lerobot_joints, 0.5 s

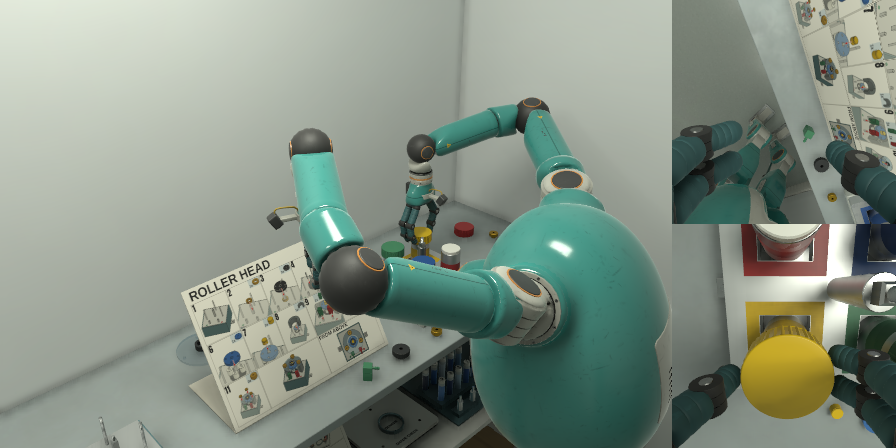R joints 99 87 -86 116 -77 80 156, 403 -303 135, -2 2 -100, 29 96 1, 58, tips 0 -37 145, 12 37 146, -12 38 146. L joints 128 85 -84 109 -58 103 10, 376 266 341, 0 1 -100, 72 -69 0, 56, tips 0 37 145, 12 -36 146, -12 -36 146. Torso joints 472. Base. Camera -179 1151 979, 44 -77 -46, -88 -48 -4
{"right_j1.pos": 99.3, "right_j2.pos": 87.2, "right_j3.pos": -86.4, "right_j4.pos": 116.5, "right_j5.pos": -76.7, "right_j6.pos": 79.6, "right_j7.pos": 155.7, "right_grip.pos": 46, "right_thumb_x.pos": 0.0, "right_thumb_y.pos": -37.4, "right_thumb_z.pos": 145.4, "right_index_x.pos": 11.5, "right_index_y.pos": 37.5, "right_index_z.pos": 146.3, "right_middle_x.pos": -11.5, "right_middle_y.pos": 37.7, "right_middle_z.pos": 146.1, "left_j1.pos": 127.8, "left_j2.pos": 84.9, "left_j3.pos": -83.5, "left_j4.pos": 108.6, "left_j5.pos": -57.8, "left_j6.pos": 102.9, "left_j7.pos": 9.7, "left_grip.pos": 45, "left_thumb_x.pos": 0.0, "left_thumb_y.pos": 37.5, "left_thumb_z.pos": 145.3, "left_index_x.pos": 11.5, "left_index_y.pos": -36.0, "left_index_z.pos": 146.3, "left_middle_x.pos": -11.5, "left_middle_y.pos": -36.2, "left_middle_z.pos": 146.3, "t1.pos": 471.9, "forward.pos": 0.0, "left.pos": 0.0, "turn_left.pos": 0.0}

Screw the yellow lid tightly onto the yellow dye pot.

{"right_j1.pos": 97.8, "right_j2.pos": 86.2, "right_j3.pos": -84.4, "right_j4.pos": 116.6, "right_j5.pos": -77.9, "right_j6.pos": 81.1, "right_j7.pos": 99.4, "right_grip.pos": 51, "right_thumb_x.pos": 0.0, "right_thumb_y.pos": -41.6, "right_thumb_z.pos": 145.5, "right_index_x.pos": 11.5, "right_index_y.pos": 40.4, "right_index_z.pos": 146.3, "right_middle_x.pos": -11.5, "right_middle_y.pos": 40.2, "right_middle_z.pos": 146.1, "left_j1.pos": 127.5, "left_j2.pos": 84.8, "left_j3.pos": -83.7, "left_j4.pos": 108.6, "left_j5.pos": -57.9, "left_j6.pos": 102.7, "left_j7.pos": 9.6, "left_grip.pos": 45, "left_thumb_x.pos": 0.0, "left_thumb_y.pos": 37.7, "left_thumb_z.pos": 145.3, "left_index_x.pos": 11.5, "left_index_y.pos": -36.3, "left_index_z.pos": 146.3, "left_middle_x.pos": -11.5, "left_middle_y.pos": -36.0, "left_middle_z.pos": 146.3, "t1.pos": 472.6, "forward.pos": 0.0, "left.pos": 0.1, "turn_left.pos": 0.0}
